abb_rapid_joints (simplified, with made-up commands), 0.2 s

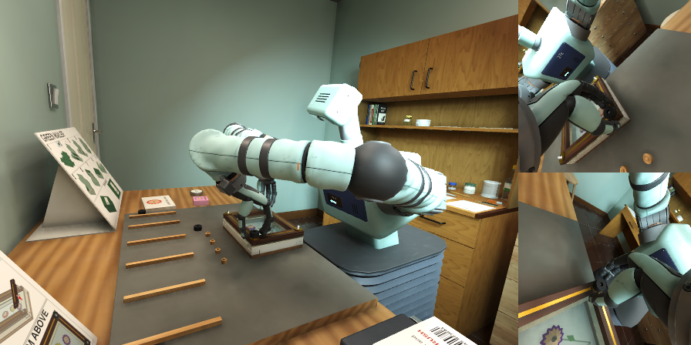R joints 126 39 -81 99 -98 141 -2, 411 -44 896, 0 1 -100, -79 -61 -1, 34, tips 13 16 105, 20 63 106, 6 63 106. L joints 120 50 -84 78 -95 139 10, 524 119 897, 1 0 -100, 100 9 1, 34, tips 13 -16 104, 20 -63 105, 6 -63 106. Torso joints 85. Base. Camera 749 594 1131, -43 -88 -19, -90 43 5
T_ROB_R: MoveAbsJ [125.8,38.8,-81.1,98.8,-98.1,140.6,-1.9], v10, fine, tool0;
T_ROB_R: g_MoveTo 34.2;
T_ROB_R: Set_thumb [12.7,16.1,104.9];
T_ROB_R: Set_index [19.9,62.8,105.5];
T_ROB_R: Set_middle [5.9,63.1,105.9];
T_ROB_L: MoveAbsJ [120.2,50.3,-84.4,77.6,-95.4,138.8,10.0], v10, fine, tool0;
T_ROB_L: g_MoveTo 34.1;
T_ROB_L: Set_thumb [13.0,-16.1,104.5];
T_ROB_L: Set_index [19.8,-62.7,105.1];
T_ROB_L: Set_middle [5.7,-63.0,105.6];
Set_torso [85.2];
Set_base [0.0,0.0,0.0];

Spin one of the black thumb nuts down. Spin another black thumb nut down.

T_ROB_R: MoveAbsJ [135.7,36.0,-89.8,102.7,-103.6,141.4,-27.2], v200, fine, tool0;
T_ROB_R: g_MoveTo 34.7;
T_ROB_R: Set_thumb [12.8,16.2,104.9];
T_ROB_R: Set_index [19.9,62.9,105.5];
T_ROB_R: Set_middle [5.9,63.4,105.9];
T_ROB_L: MoveAbsJ [110.3,56.1,-70.2,83.1,-88.3,123.7,46.2], v300, fine, tool0;
T_ROB_L: g_MoveTo 34.3;
T_ROB_L: Set_thumb [12.8,-15.9,104.5];
T_ROB_L: Set_index [20.2,-63.6,105.5];
T_ROB_L: Set_middle [5.7,-63.1,105.6];
Set_base [0.1,-0.1,0.0];
